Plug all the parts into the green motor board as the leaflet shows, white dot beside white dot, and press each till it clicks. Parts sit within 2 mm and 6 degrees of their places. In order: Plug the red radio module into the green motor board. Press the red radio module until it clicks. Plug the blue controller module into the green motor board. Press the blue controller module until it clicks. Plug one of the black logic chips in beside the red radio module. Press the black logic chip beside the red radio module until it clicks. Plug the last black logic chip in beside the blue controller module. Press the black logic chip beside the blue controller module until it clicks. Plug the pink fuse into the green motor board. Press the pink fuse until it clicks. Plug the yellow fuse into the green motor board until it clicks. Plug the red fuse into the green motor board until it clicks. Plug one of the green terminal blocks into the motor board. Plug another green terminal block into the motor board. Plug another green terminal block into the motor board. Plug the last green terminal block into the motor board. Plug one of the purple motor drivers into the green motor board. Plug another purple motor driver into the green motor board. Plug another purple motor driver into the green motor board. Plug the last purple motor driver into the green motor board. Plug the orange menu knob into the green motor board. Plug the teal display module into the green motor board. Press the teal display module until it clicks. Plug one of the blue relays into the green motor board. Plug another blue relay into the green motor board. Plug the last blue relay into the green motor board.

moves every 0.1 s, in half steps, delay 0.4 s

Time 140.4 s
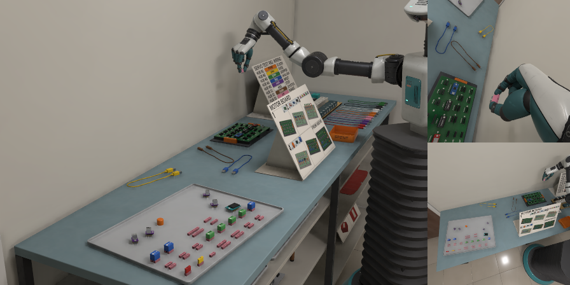C518 R532603820491599506431498428006t516532624i516562625m507545563r490543556l478542551e609594799

hold
R509518511500498503500
R517542526499494504500
R523570543500490508500
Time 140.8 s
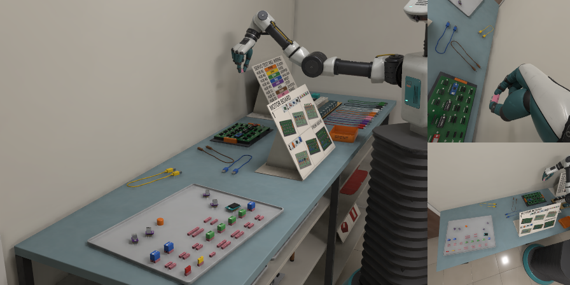C518 R532603820491599506431498428006t516532624i516562625m507545563r490543556l478542551e609594799

R526584548501488511500
R529596545505486513500
R530600541508484512500
R527602533511482512500
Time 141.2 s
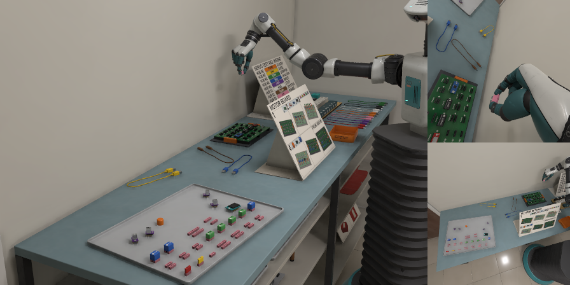C518 R534608823489599506432497426006t516532624i516562625m507545563r490543556l478542551e613600805

R524606527513482512500
R521608522512484511500
R518610519513488509500
R512602516509492508500
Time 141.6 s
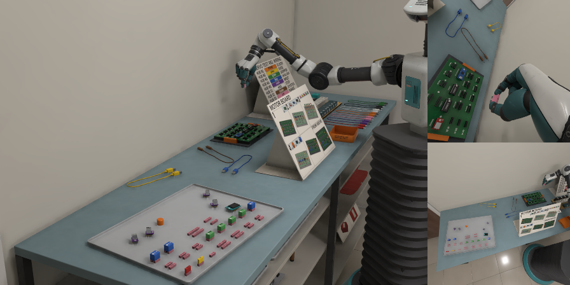C518 R538630833479597509442495419006t516532624i516562625m507545563r490543556l478542551e626613818

R511594512507494507500
R507574507504496504500
R506554503
R504528498
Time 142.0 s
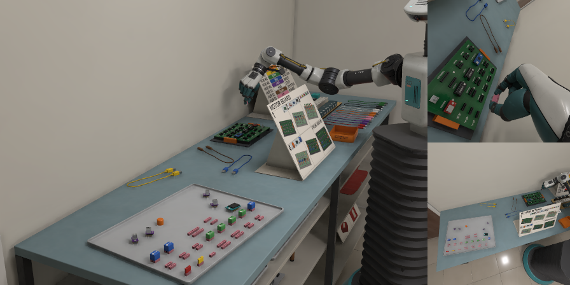C518 R540648837473595514449498414006t516532624i516562625m507545563r490543556l478542551e637619825

hold
hold
hold
hold
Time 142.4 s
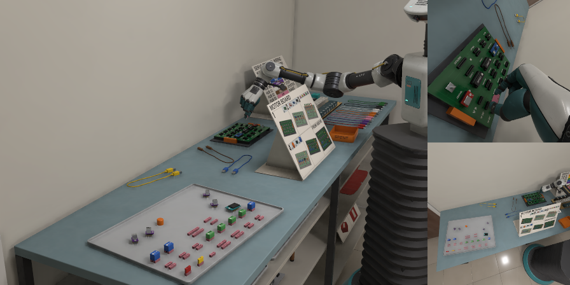C518 R541662838471594516451499413006t516532624i516562625m507545563r490543556l478542551e639622825

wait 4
R503504500501500501500
R503512500
R504516498501500501500
R504512498
R504508498
